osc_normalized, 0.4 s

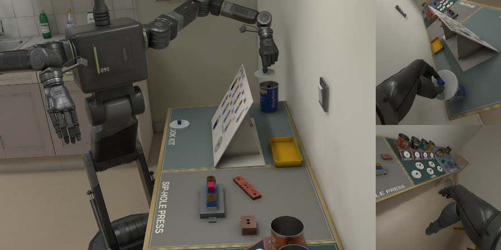R 536 -282 336, 0 1 -100, 100 0 0, 96, tips 15 -12 123, 21 106 124, 4 106 125, -13 107 122, -28 104 102. L 140 670 204, -1 -1 -100, -92 39 0, 4, tips 15 -34 124, 16 -61 125, 7 -45 62, -10 -43 56, -22 -42 51. Base. Camera 1829 -467 925, -83 36 -43, 43 90 -8

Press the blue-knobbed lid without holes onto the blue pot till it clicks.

[0.001, 0.001, 0.000, 0.000, 0.000, 0.000, -1.00, 0.000, 0.000, 0.000, 0.000, 0.000, 0.000, 0.000, 0.000, 0.000, 0.000, 0.000, 0.000, 0.000, 0.000, 0.000, 0.027, 0.067, -0.024, 0.002, 0.001, 0.016, 1.00, -0.007, 0.036, 0.015, -0.009, -0.038, 0.019, 0.000, 0.000, 0.000, 0.000, 0.000, 0.000, 0.000, 0.000, 0.000, 0.000, 0.000, 0.000]
